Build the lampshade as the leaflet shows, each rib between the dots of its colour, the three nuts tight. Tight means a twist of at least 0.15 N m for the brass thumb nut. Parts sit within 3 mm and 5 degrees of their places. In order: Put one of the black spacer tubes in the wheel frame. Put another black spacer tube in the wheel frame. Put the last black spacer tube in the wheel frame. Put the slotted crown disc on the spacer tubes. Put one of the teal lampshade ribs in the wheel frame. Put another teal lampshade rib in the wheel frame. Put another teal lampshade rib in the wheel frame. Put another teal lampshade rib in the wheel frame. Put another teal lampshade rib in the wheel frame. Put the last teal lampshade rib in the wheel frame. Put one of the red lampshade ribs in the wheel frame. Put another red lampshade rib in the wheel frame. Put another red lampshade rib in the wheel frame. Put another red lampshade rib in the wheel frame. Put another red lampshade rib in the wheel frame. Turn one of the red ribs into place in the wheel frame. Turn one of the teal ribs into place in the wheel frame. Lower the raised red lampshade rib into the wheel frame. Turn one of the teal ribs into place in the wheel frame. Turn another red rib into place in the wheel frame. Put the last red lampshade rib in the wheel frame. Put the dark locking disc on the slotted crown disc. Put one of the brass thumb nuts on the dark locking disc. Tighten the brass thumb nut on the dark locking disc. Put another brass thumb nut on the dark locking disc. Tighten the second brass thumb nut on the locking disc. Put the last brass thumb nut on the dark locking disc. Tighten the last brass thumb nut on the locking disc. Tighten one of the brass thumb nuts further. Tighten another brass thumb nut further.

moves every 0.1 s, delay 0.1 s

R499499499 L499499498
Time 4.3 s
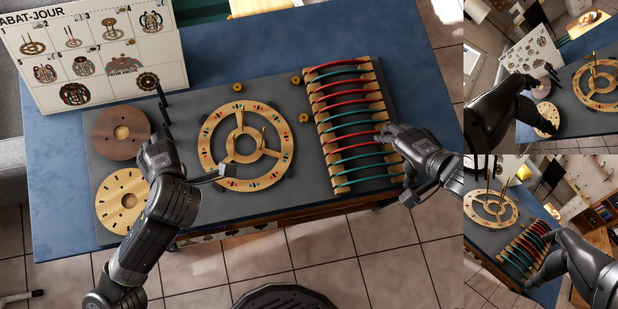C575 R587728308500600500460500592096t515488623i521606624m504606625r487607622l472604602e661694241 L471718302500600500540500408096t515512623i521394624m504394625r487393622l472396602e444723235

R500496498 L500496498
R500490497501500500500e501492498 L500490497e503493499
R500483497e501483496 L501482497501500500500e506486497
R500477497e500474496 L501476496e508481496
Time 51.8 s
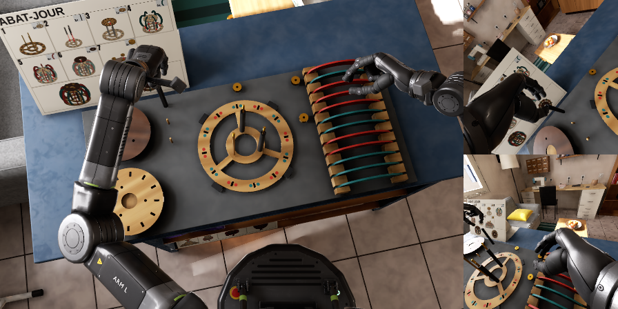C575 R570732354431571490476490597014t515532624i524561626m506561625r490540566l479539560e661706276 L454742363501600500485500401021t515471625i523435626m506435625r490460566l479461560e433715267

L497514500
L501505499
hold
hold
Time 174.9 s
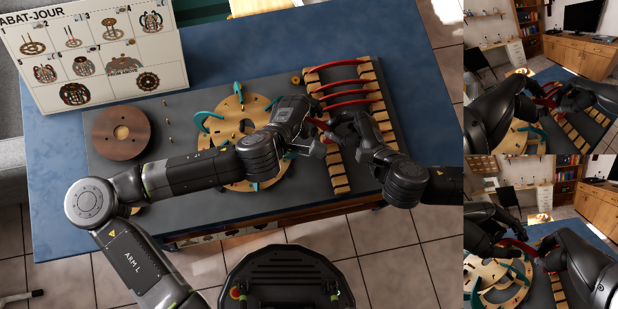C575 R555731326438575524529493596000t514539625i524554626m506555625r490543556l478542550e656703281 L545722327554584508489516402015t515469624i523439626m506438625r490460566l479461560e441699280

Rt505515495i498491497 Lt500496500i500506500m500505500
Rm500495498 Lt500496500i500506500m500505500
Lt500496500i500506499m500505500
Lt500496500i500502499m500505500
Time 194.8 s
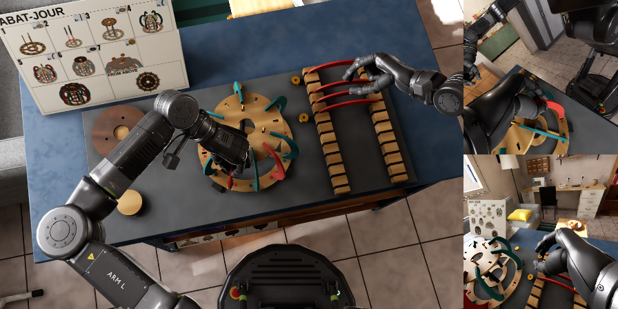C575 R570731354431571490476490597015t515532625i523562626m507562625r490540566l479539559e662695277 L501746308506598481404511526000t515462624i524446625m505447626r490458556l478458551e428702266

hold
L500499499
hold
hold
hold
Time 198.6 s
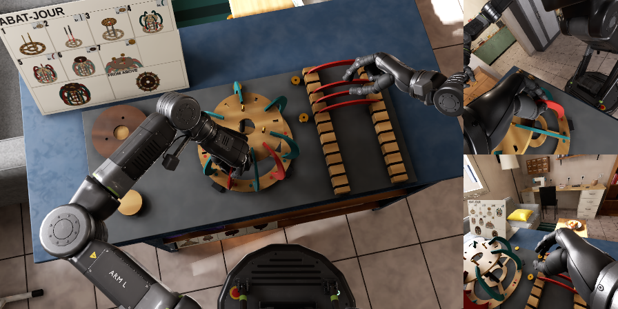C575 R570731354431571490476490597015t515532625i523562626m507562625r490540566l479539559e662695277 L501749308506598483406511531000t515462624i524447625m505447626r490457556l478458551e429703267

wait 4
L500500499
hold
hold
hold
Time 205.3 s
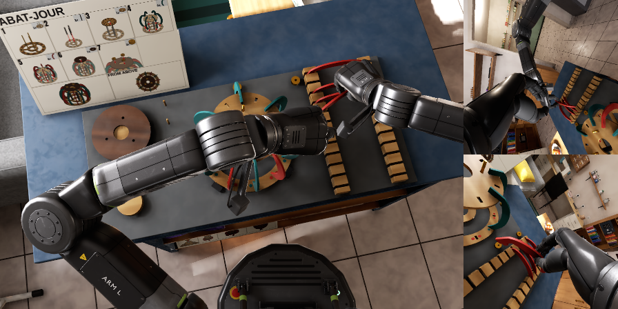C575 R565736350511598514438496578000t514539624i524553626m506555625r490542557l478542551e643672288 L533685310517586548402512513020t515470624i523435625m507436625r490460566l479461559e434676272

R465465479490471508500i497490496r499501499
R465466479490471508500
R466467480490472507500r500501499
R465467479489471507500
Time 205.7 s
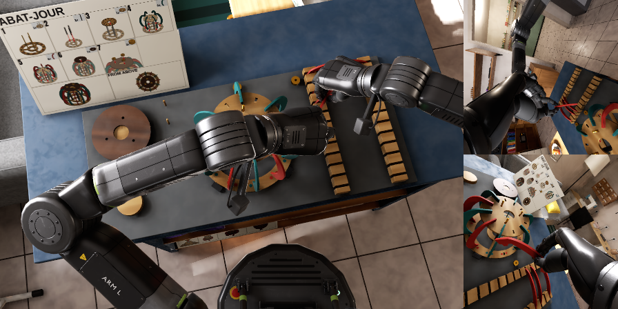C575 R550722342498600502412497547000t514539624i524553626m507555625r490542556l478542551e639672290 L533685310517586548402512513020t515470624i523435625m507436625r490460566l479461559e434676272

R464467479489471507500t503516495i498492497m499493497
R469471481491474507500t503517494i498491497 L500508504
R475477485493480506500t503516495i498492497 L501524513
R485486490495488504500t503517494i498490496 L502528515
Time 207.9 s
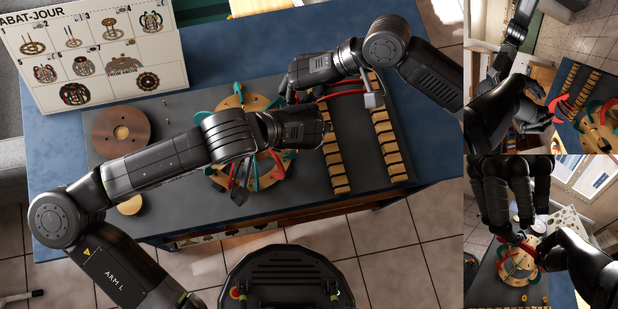C575 R534708333490598484401491508000t514538625i524553625m506554625r490543556l478542551e625678296 L534696316513585550401508512020t515470624i523435625m507436625r490460566l479461559e435680275

L501517509
L500517509
L500512507t500495500i500504500m500504500
hold
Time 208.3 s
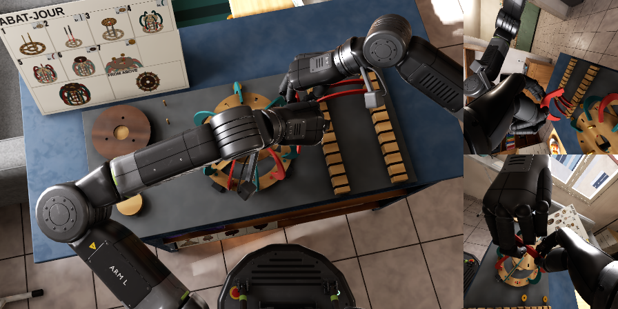C575 R534708333490598484401491508000t514538625i524553625m506554625r490543556l478542551e625678296 L534704321512586550401507511019t515470624i523436625m507436625r490460566l479461559e436684275

Lt500495500i500504500m500504500
Lt500496500i500504500m500505500
Lt500496500i500504500
Lt500496500i500504500m500505500
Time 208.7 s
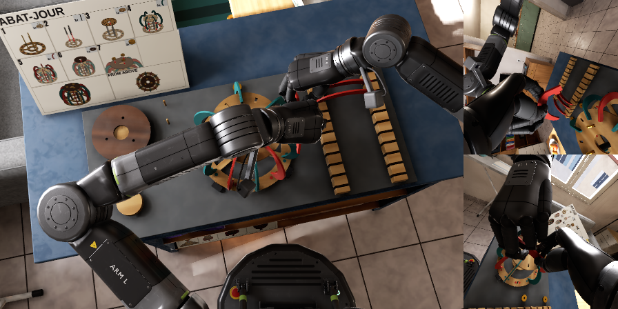C575 R535708333490598484401491508000t514538625i524553625m506554625r490543556l478542551e625678296 L534704321512585551401507511007t515464624i523441625m507442625r490460566l479461559e436684275

Lt500496500i500504500m500505500
Li500504500m499500500
Lt500500499i500505500
Lt500494498i500502499m499504498r500500499
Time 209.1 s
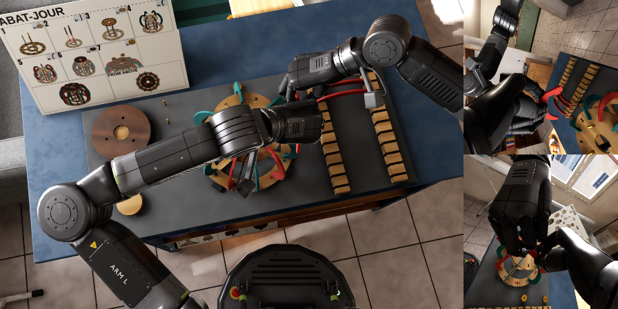C575 R535708333490598484401491508000t515539625i524553626m506554625r490543556l478542551e625678296 L534704321512585551401507511003t515462625i524445626m506444626r490460566l479461559e436684275

Lt501487496i499504498m500508498r500500497l500499498
Rt501507498i499496499m500498499 Lt502481493i498506497m500509496l501500497
Rt499500500i500499500m500499500 Lt502481493i498508497m500509496r500500497l501500497
Rt500499500i500501500m500501500 Lr500500497l501500498
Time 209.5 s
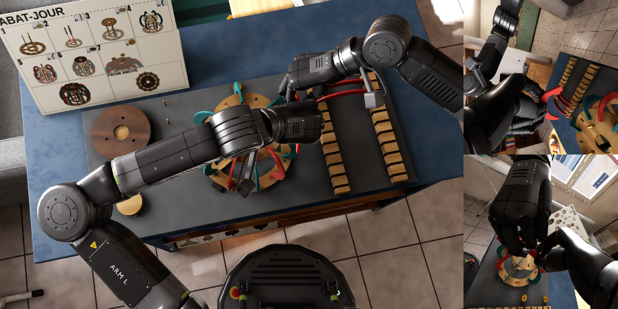C575 R534708333490598484401491508001t515538625i524554626m506555625r490543556l478542551e625678296 L534704321512585551401507511000t515460624i524445625m507446625r490460564l479461557e436684275

Rt500499500i500502500m500501500 Lr500500497l500500498
Rt500498500i500503500m500502500 Lr500500497l500500498
Rt500497500i500503500m500503500 Lr500500497l500500498
R501493500t501494500i500507500m500507500r500500503l500499503e499495499
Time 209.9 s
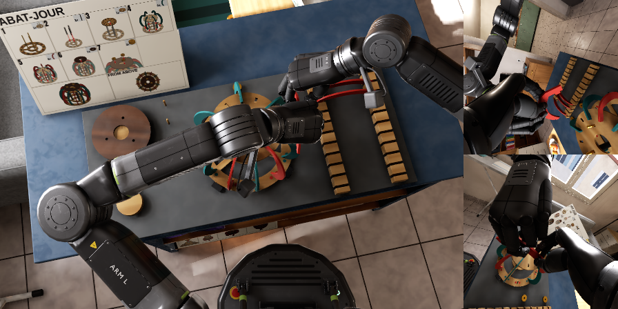C575 R534708333490598484401491508006t514536625i524556626m506557625r490543556l478542551e625678296 L534704321512585551401507511000t516460624i524445625m507446626r490460560l479461554e436684275

R502483501m500505500r500499504e495489500 Lr500499498l500499498
R508480505498504502500t501497499r500498507l501498506e502490498 L495500500500496500500
R517488511495513505500t500500499l500499503 L485500501499489499500e488498488
R527503516491522508500r499501503l500500503 L472500504498480498500t502483493m498509495r499499498l500499499e482496479
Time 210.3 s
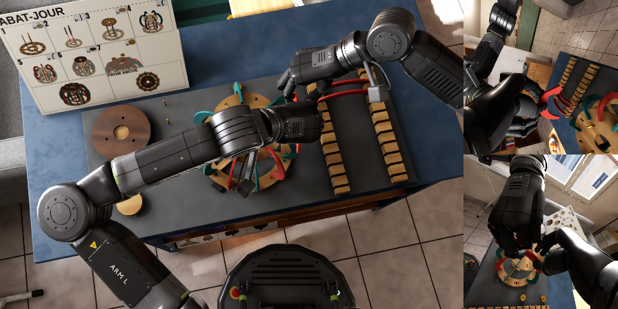C575 R536703335487598482401489513016t515531625i524563626m506562625r490541562l478540556e627675295 L532705321510586551401507507000t516460624i524445625m507446626r491459558l479460552e434684273

R533518518489527510500r500500502l500500502 L459501507498472497500e477497473
R535528517488529511500r500500502 L451503508497467496500
R535530517487530511500i499499499r500499502 L448503509497465496500m500509496r500498499l500499499
R535530517487531511500m501500500l501500501 L447502509496465496500
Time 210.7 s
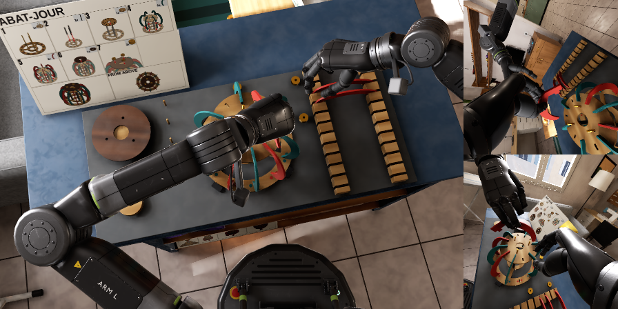C575 R548711342465591476416481551016t515531624i524563626m506562625r490541565l478540558e645683289 L514706325494588548407512466000t516460624i524445625m505446625r490458556l478459551e425684261

R535531517488531511500 L447502509496465496500
R534531516488530511500l500499501e530511480 L448503510496465496500
R533530515488530511500l500499501e524505482 L449504510497465496500
R530527513489527510500e520502483 L452508509496464493500
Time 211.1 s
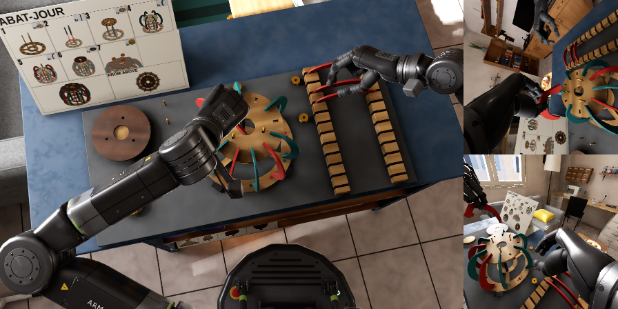C575 R562723350442579481450483585015t515531624i523562625m507562625r490541566l478539559e658688281 L491708329478591535436514425000t516460624i524445625m507446625r490457556l478458550e420685253

R524520510492521508500e512499490 L460514507496465490500
R515513506495513505500 L472524504495468485500
R506506502 L484533500496470481500e497511494
R501499500499501500500 L495538497497472477500e497508492
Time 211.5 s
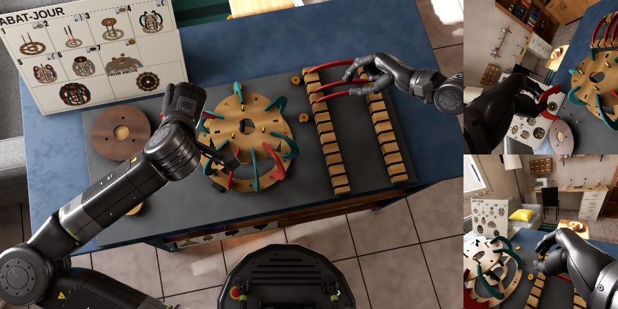C575 R570731354430571490476490596015t515531624i523562625m507562625r490540566l478539560e661688277 L476716331482597519481515403000t516460624i524445625m507446625r490457556l478458550e418688250

L504545494498474474500
R501498499 L510549494499478474500
L512551496500484477500
L511544497500489483500
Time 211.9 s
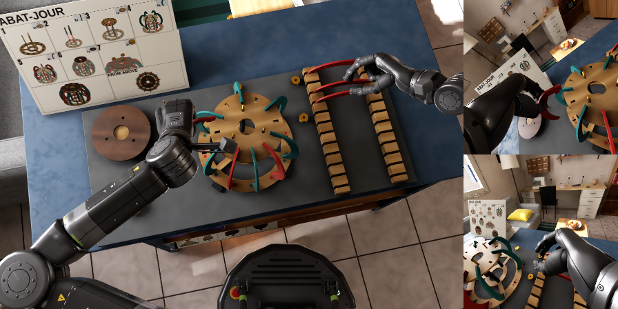C575 R570731354431571490476490597015t515531624i523562625m507562625r490540566l478539560e661688278 L479736329512598514520512403000t516460624i524445625m507446625r490457556l478458550e417694247

L506530498500495491500
R500499499 L502515499
hold
hold
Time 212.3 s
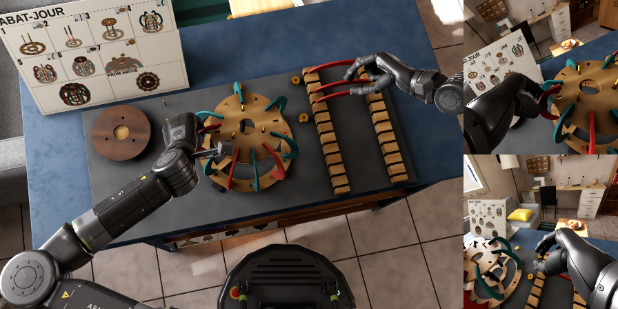C575 R570731354431571490476490597015t515531624i523562625m507562625r490540566l478539560e661688278 L481747329523596515528509404000t516460624i524445625m507446625r490457556l478458550e417697246

L501498499t501483494m499509495
hold
L501499499
hold
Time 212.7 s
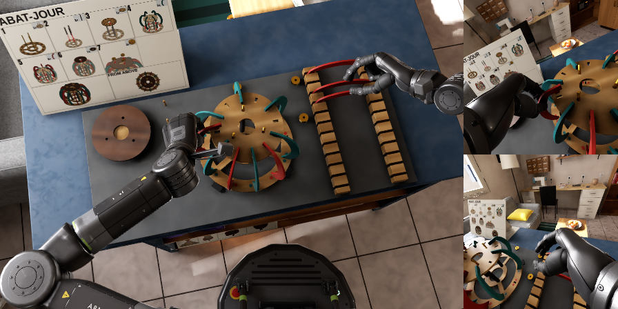C575 R570731354431571490476490597015t515531624i523562625m507562625r490540566l478539560e661688278 L482747329523596516528509404000t516461624i524445625m507446625r490457556l478458550e417697246

hold
L501499499501504501500
L501499499502507502500
L500500498502507502500
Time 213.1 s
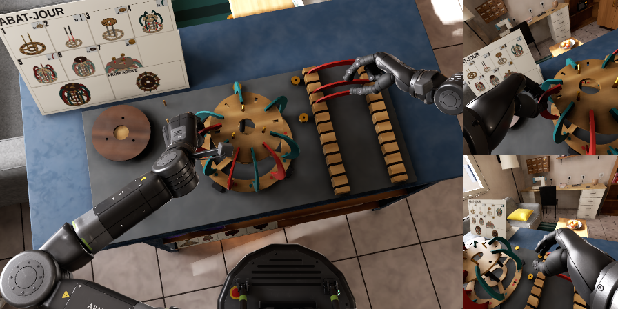C575 R570731354431571490476490597015t515531624i523562625m507562625r490540566l478539560e661688278 L482747329522596515524510404000t516461625i524445625m507446625r490457556l478458550e417697245

L500501498502506502500
hold
hold
L501499499
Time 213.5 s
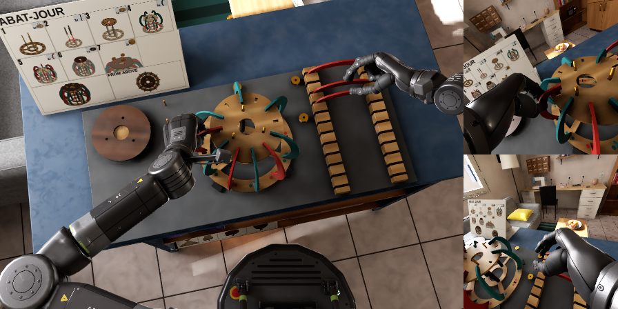C575 R570731354431571490476490597015t515531624i523562625m507562625r490540566l478539560e661688278 L482748329521596516518512402000t516461625i524445625m507446625r490457556l478458550e416697244

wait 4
L501500499500501500500
L501501500499502499500
L500502500499502499500
L500502499
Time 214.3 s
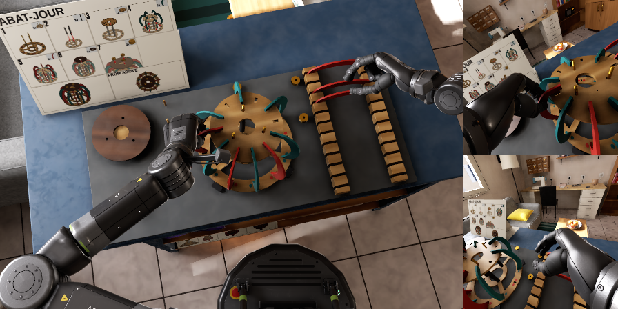C575 R570731354431571490476490597015t515531624i523562625m507562625r490540566l478539560e661688278 L482749329523596515516511402000t516461625i524445625m507446625r490457556l478458550e416697244

L500502498
hold
L501500499
L501500499
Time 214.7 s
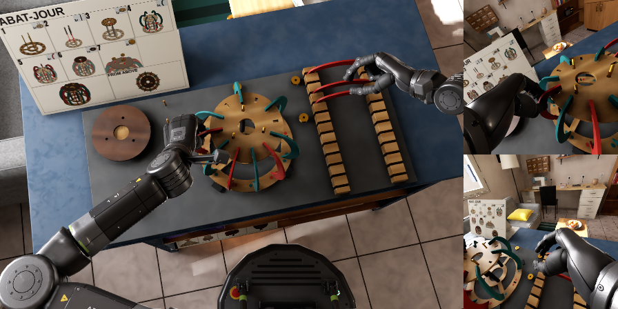C575 R570731354431571490476490597015t515531624i523562625m507562625r490540566l478539560e661688278 L482750329523596515516511402000t516461625i524445625m507446625r490457556l478458550e416697244

hold
hold
hold
hold
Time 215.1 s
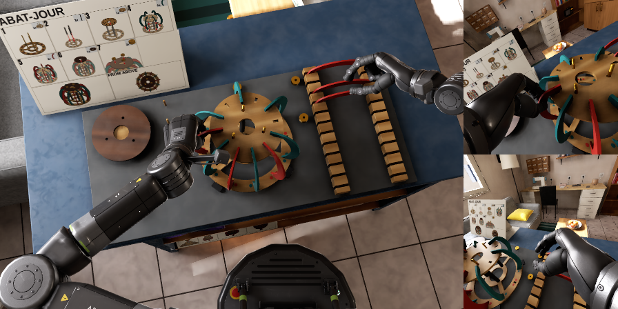C575 R570731354431571490476490597015t515531624i523562625m507562625r490540566l478539560e661688278 L482750329523596515516511402000t516461625i524445625m507446625r490457556l478458550e416697244

hold
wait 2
L500501499
L500503499
L501503499
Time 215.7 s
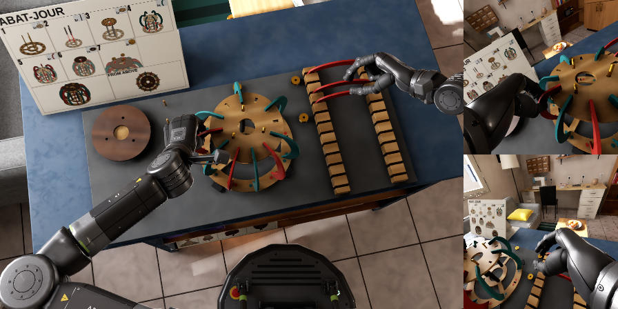C575 R570731354431571490476490597015t515531624i523562625m507562625r490540566l478539560e661688278 L482750329523596515516511402000t516461625i524445625m507446625r490457556l478458550e416697244

L501502499t500487496i499506498m499507497
Lt500496499i500502499m500502499
L500500499t500501500i500499500m500499500
Lt500501500i500499500m500499500
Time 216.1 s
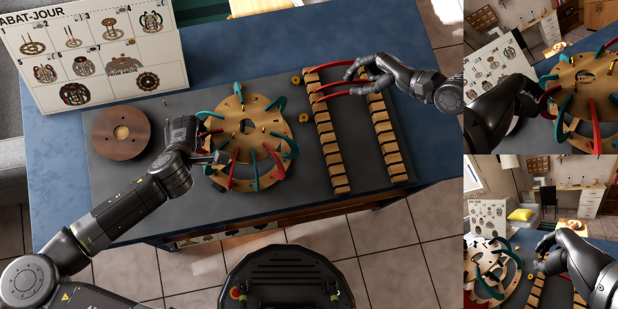C575 R570731354431571490476490597015t515531624i523562625m507562625r490540566l478539560e661688278 L482751329523596515516511402001t516461625i524445626m506446625r490457556l478458550e416698244

Lt500502500i500498500m500498500
Lt500502500i500498500m500498500
Lt500505500i500495500m500494500r500501501l500501501
Lt500506500i500494500m500493500r500501502l501503503
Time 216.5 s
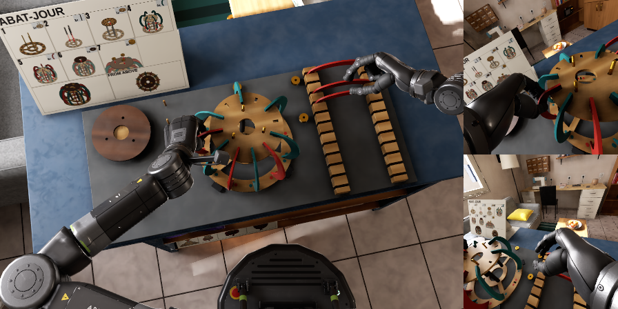C575 R570731354431571490476490597015t515531624i523562625m507562625r490540566l478539560e661688278 L482752329523596515516511402006t516464625i524442626m507443625r490457556l478458550e416698244

Lr500502506l500501504
Lt499503499r500501504l500501503
Rt500501500m500499500 Lr500501506l501501505
R501503501502501495500t500503499m500498499 L499491499r500501505l501501504
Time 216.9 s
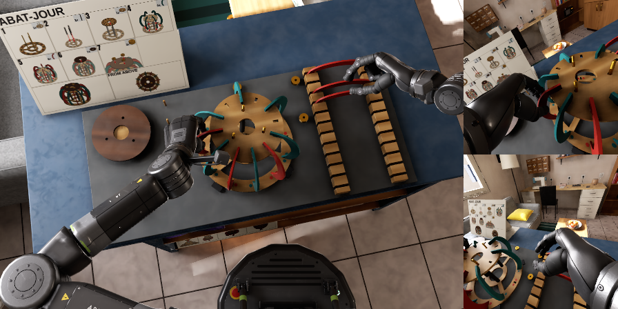C575 R570731354431571490476490597015t515531624i523562625m507562625r490540566l478539560e661688278 L482752329523596515516511402018t515469624i524437626m507437625r490459561l478460555e417698244

R503508504504502488500t500500501i500501500m500499500 L496480498l501500504
R504514507506503478500t500500501i500499500 L493465497r500500502l500500502
R505522510508503470500t500499500 L493453497t500501500i500499500m500499500
R506525512510503465500e466470518 L499446497502504501500
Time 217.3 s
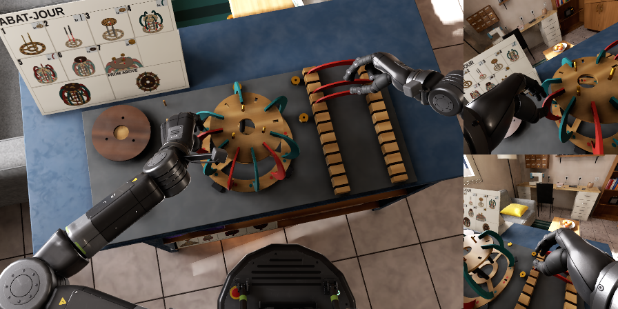C575 R572737357448585496477490597014t515532625i523562625m507561625r490540566l478539560e653674282 L480742328523596515516511402018t515470624i524437626m507437625r490460566l479461559e415694241

R507527513510504464500e467490519 L507447498504510503500e499486500
R508527514510505465500 L519456498507518507500
R507528514511505464500e462507521 L529466497511526510500
R506533513510504468500e462518521 L533476496513531511500
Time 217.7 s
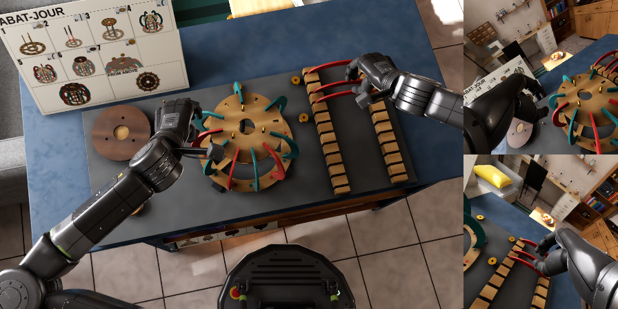C575 R576749363496599511476488596014t515532624i523561625m507561625r490540566l478539560e639672290 L484722328519596518496519402020t515471624i524436626m507436625r490460566l479461559e416690242

R504538510508503473500e467531518 L533479497514532511500
R504537505505502482500e478535513 L533481497514532511500
R502529501503501492500e488526507 L533480496514532511500
R502517499 L533480496514532511500
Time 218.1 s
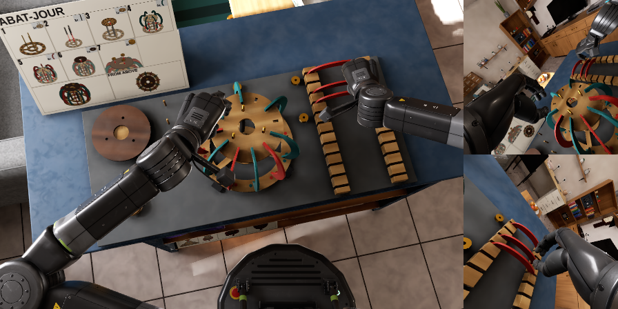C575 R579764367529594520476487596014t515532624i523561625m507561625r490540566l478539560e629684296 L497714327514594530450533420020t515471624i524436626m507436625r490460566l479461559e417688247

R501507498 L533481496514532511500
L531481496514532511500
L531481496514532511500
L531481497514532511500
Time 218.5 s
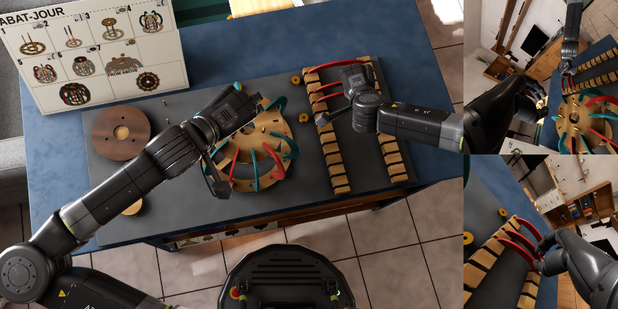C575 R579767367529594520476487596014t515532624i523561625m507561625r490540566l478539560e629685296 L510706326516590541415534459020t515471624i524436626m507436625r490460566l479461559e421687255

L531482497514532511500
L532481497514532511500
L532481496514532511500e523493532
L527484497512527510500e522492528
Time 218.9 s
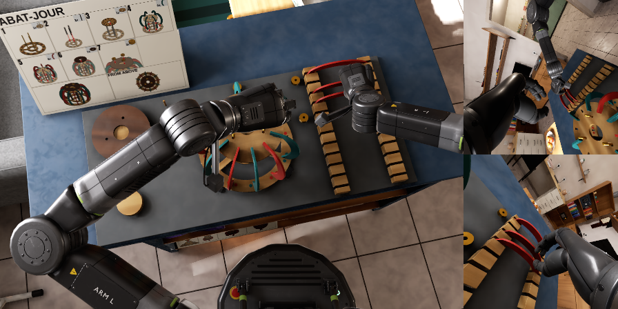C575 R579767367529594520476487596014t515532624i523561625m507561625r490540566l478539560e629685296 L523698326523584550403523507020t515471624i524436626m507436625r490460566l479461559e429685268

L521487497510521507500e518494521
L512492498506512504500
L505495498502505502500
hold
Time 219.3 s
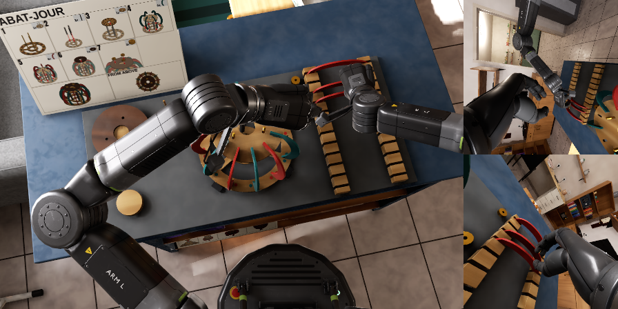C575 R579767367529594520476487596014t515532624i523561625m507561625r490540566l478539560e629685296 L531693325529580553407511534020t515471624i524436626m507436625r490460566l479461559e434683274

L500499499500500500500
hold
hold
R502506499
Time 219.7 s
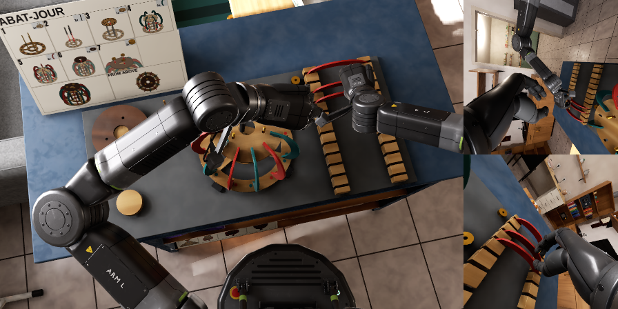C575 R579767367529594520476487596014t515532624i523561625m507561625r490540566l478539560e629685296 L531693325529580552407511535020t515471624i524436626m507436625r490460566l479461559e434683274

R502514500
R502517500
R501514499500500500500t500502500i500499500m500497500
R501508499t500504500i500497500m500495500
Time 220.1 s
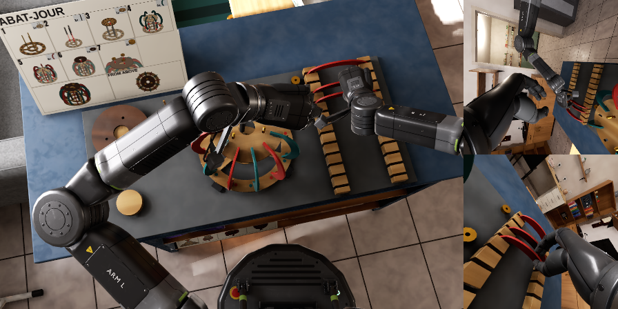C575 R580773368529594520476487596013t515532624i523561625m507560625r490540566l478539560e628689296 L531694325529580552407511535020t515471624i524436626m507436625r490460566l479461559e434683274

Ri500497500m500495500
Rt500504501i500497501m500495500
Rt500504501i500497501m500495500 L501500500
Rt500505500i500496500m500494500
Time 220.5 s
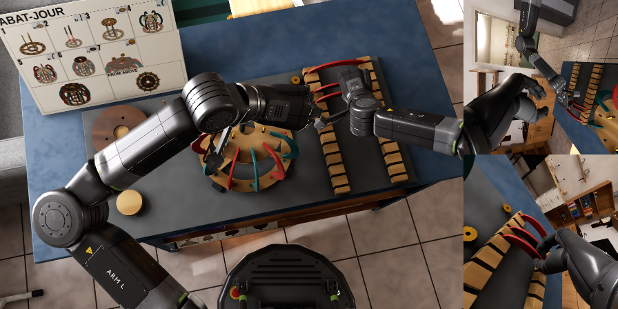C575 R580773368529593521476486596004t515537625i523556626m507555626r490540566l478539560e628690296 L531694325529580552407511535020t515471624i524436626m507436625r490460566l479461559e434684274

Rt500501499i500494499m500499499
Rt501508497i500497499m499496498l500500499
Rt502515495i499496498m499494496r500500497l501500497
Rt502520493i498494497m499492496
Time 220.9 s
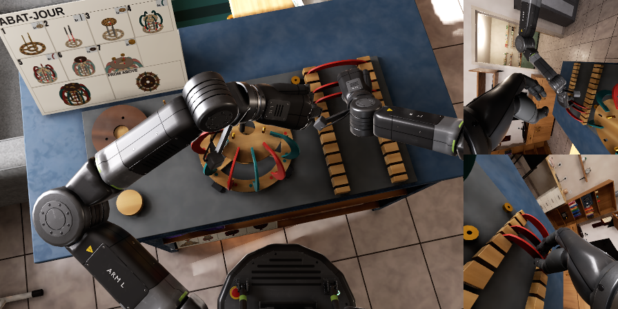C575 R580774368529594520476487596001t515538625i524554625m506554626r490540565l479539559e628690296 L531694325529580552407511535020t515471624i524436626m507436625r490460566l479461559e434684274

Ri498493497r500500497l501501497
R500498499m499491495r500500497l501501497
Ri499492497
R500498499r500500497l500500498
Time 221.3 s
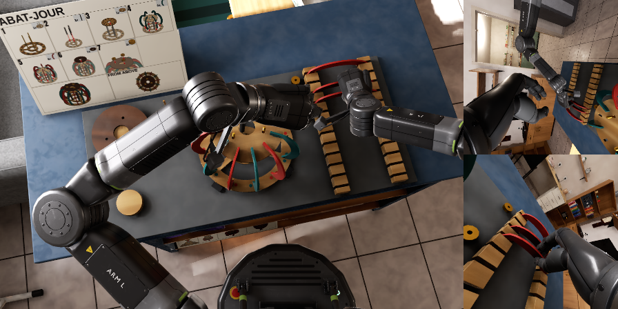C575 R580774367529594520476487596000t515539624i523554625m506554625r490540561l479540555e628690296 L531694325529580552407511535020t515471624i524436626m507436625r490460566l479461559e434684274

hold
Rr500501497l500500498
hold
R500491499
R501479499r500501498l500501499
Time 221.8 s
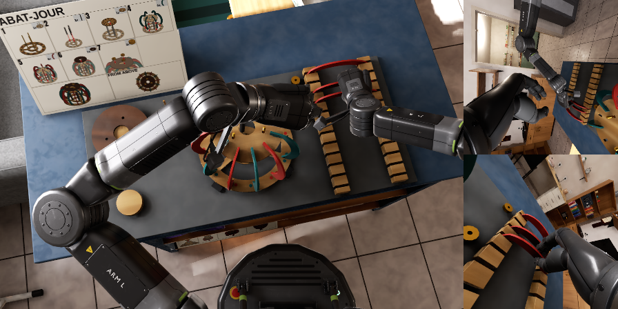C575 R579773367529594520476487596000t515539624i524554625m506554625r490541558l479540552e628689296 L531694325529580552407511535020t515471624i524436626m507436625r490460566l479461559e434684274

R501465499e506476497
R499454498499499500500e506470496
R494449496498495502500r499501499l500501499e509468493
R486449493495489505500e512470491
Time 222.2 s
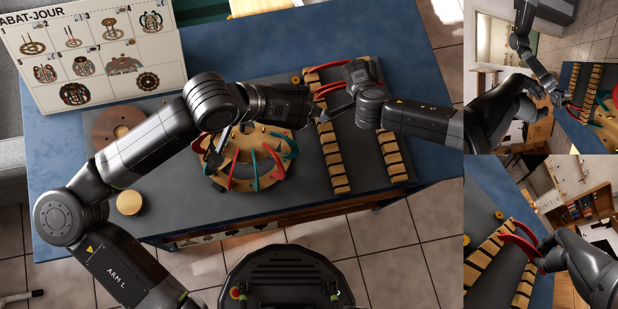C575 R578756367527594520473488596000t515539624i524554625m506554625r490542556l478541551e632678294 L531694325529580552407511535020t515471624i524436626m507436625r490460566l479461559e434684274

R478455489492483507500e510473491
R471462486489477509500
R466465484488474511500
R464466484487472512500
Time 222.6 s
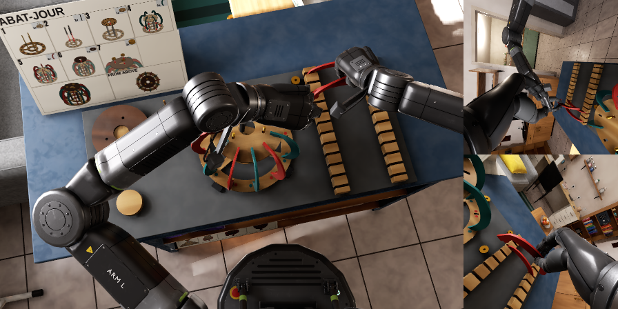C575 R566739361511599512447496584000t515539624i524554625m506554625r489543556l478542551e635669291 L531694325529580552407511535020t515471624i524436626m507436625r490460566l479461559e434684274

R464467484487472512500
R464468484487472512500
R463468483487471512500
R463469483487471512500
